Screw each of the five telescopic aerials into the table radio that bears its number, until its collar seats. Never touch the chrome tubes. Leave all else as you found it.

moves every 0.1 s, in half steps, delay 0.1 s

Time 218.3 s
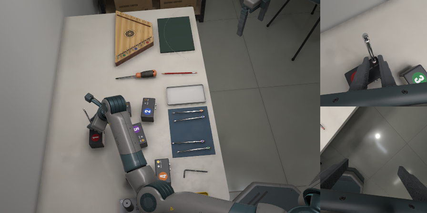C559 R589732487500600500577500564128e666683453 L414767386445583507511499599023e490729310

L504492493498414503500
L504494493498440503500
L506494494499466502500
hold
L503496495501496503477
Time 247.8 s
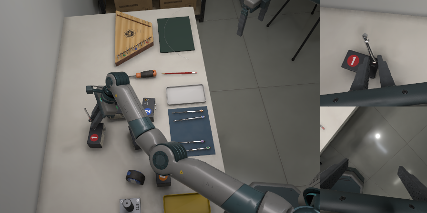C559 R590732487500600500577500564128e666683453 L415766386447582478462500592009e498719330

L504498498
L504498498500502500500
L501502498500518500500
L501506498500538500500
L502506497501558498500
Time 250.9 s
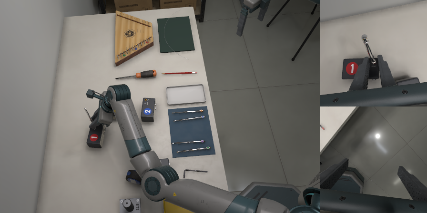C559 R589732487500600500577500564128e666683453 L415767387444583493486499599022e493726320

L506494494499454502500
L506496494499476502500
hold
L502498497499496502478
L502498497
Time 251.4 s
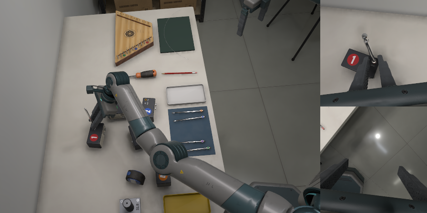C559 R590732487500600500577500564128e666683453 L416766387447582478461500592022e498720330

L504498498500500500500
hold
L502498497500506500500
L502502497500524500500
L501506498500544500500
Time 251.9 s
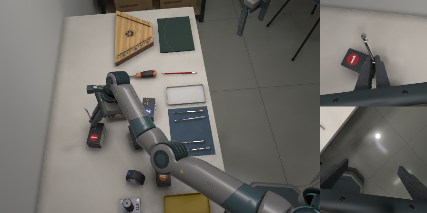C559 R590732487500600500577500564128e666683453 L416766387447582478462500593009e497721328

L501506498500562500500
L502506497500574500500
L502506497498584499500
L501506498498590499500
L501506498498596499500
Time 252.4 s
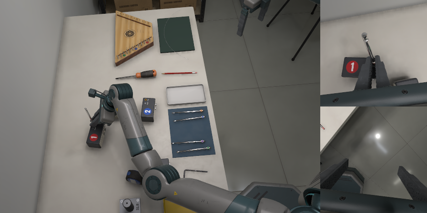C559 R590732487500600500577500564128e666683453 L416766387442582502502499600009e490730310

L503506499498598499500
L504506498498598499500
L504506498497586501500
L502506497497558501500
L502506497497530501500
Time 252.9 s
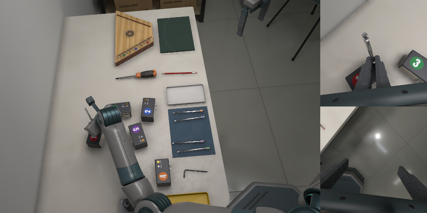C559 R590732486500600500577500564128e666683453 L416766388456582538564499577009e484732289

hold
hold
hold
L502506497498500499513
hold
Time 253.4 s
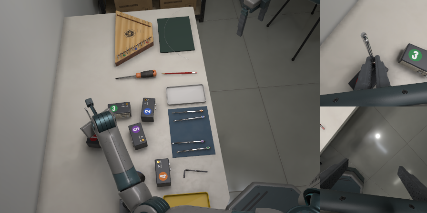C559 R590732487500600500577500564128e666683453 L416766388461581543574500567009e484732287

hold
L501496498
hold
L501494498500474500500
L502490497500436500500
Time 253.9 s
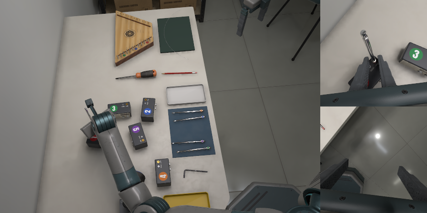C559 R589732486500600500577500564128e666683453 L416767388461582542574500567022e484732287

L503490499500406500500
L503490499500390500500
L502492497499382502500
L502494494499380502500
L503494495499392502500
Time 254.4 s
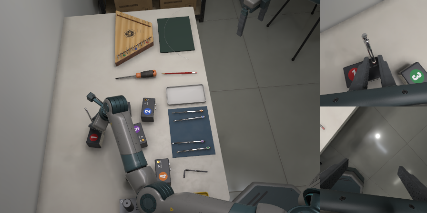C559 R590732487500600500577500564128e666683453 L416767387446583514524499597022e487731303

L506494494498408503500
L506494494498426503500
L506494494498450503500
hold
L504496493
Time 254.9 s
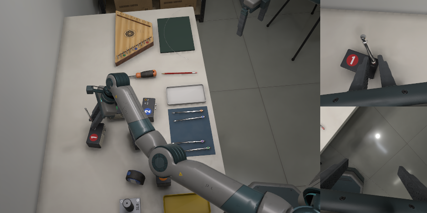C559 R590732487500600500577500564128e666683453 L416767387447582479463500593022e498720330

L503498495500496500478
hold
hold
hold
L502498497502504501500
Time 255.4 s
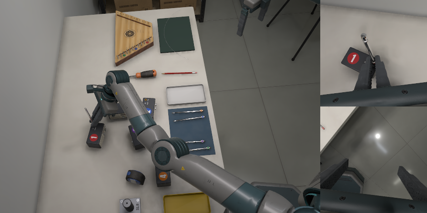C559 R590732487500600500577500564128e666683453 L416766387448582476458500591009e499718332

L502502497502520501500
L502506497500540500500
L501506496500560500500
L501506496500572500500
L501506496501582498500
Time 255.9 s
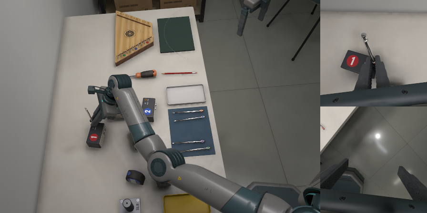C559 R590732487500600500577500564128e666683453 L416766387444582486475500597009e495725322

L501506498498590499500
L501506498498596499500
L501506498497600501500
L502506497497600501500
L502506497497594501500
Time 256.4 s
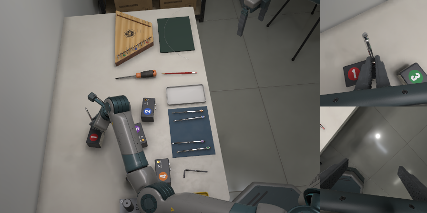C559 R590732486500600500577500564128e666683453 L416766388449582526544499590009e485732293

L502506497497568501500
hold
hold
hold
hold
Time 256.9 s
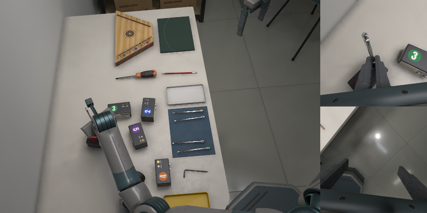C559 R590732487500600500577500564128e666683453 L416766388461581543573499568009e484731287

hold
L501506496498500499513
hold
hold
hold
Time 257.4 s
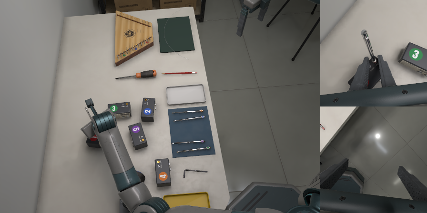C559 R589732487500600500577500564128e666683453 L416768388461582542574500568022e484731287

L504494498500482500500
L504492498500448500500
L503490499500414500500
L501490498500394500500
L501492498499384502500
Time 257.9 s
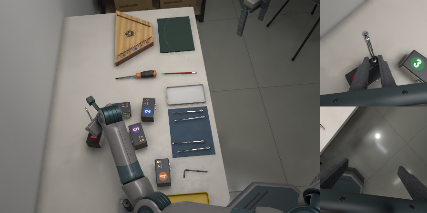C559 R590732486500600500577500564128e666683453 L416767388449583525544499590022e486731295

L501492496499382502500
L503494495499390502500
L504494493498404503500
L506494494498420503500
L506494494498440503500
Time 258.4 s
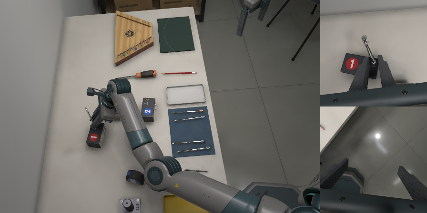C559 R589732487500600500577500564128e666683453 L416767387445583488478500597022e493726319

hold
L504496493499484502500
hold
L502498494500498500478
hold
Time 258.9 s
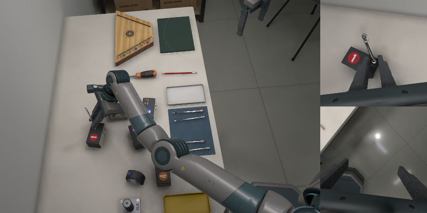C559 R590732487500600500577500564128e666683453 L416766387448582476458500591011e499718332

L504498498
hold
L504500498500510500500
L503504499500530500500
L502506497500550500500
L501506496500566500500
